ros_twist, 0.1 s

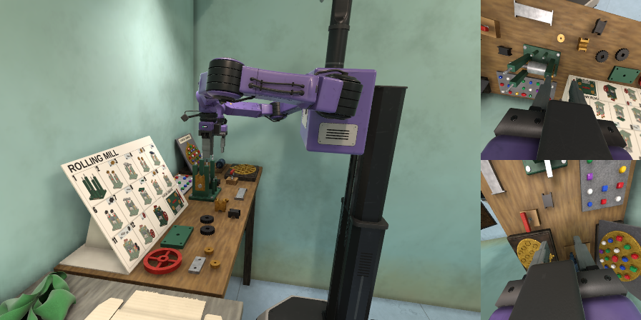R 511 -289 154, 0 0 -100, 100 -1 0, 50. L 478 0 205, 0 0 -100, -1 100 0, 37. Base. Camera 214 1000 452, 13 -96 -25, -99 -15 4

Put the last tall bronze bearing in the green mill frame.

right_twist: {linear: {x: 0.000, y: 0.000, z: 0.000}, angular: {x: 0.00, y: 0.00, z: 0.00}}
right_gripper: {position: 0.050}
left_twist: {linear: {x: -0.100, y: 0.081, z: -0.198}, angular: {x: -0.01, y: 0.00, z: 0.19}}
left_gripper: {position: 0.037}
cmd_vel: {linear: {x: 0.000, y: 0.000}, angular: {z: 0.00}}
